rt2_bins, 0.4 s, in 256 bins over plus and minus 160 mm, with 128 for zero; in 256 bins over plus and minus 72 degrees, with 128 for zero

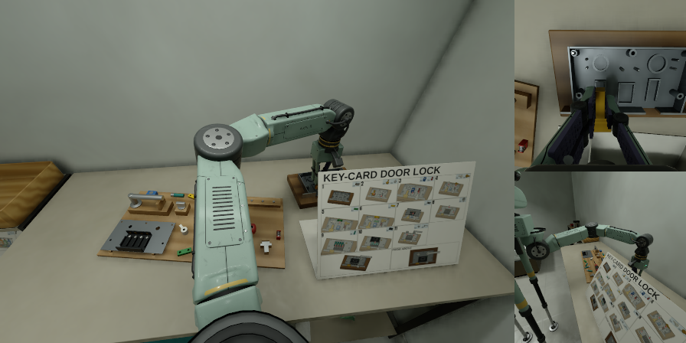R 743 -286 849, 0 0 -100, 10 -100 0, 12. Base. Camera 240 -9 1349, 74 -8 -66, -10 -99 0

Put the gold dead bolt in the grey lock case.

0 127 128 120 127 129 127 254 128 128 128
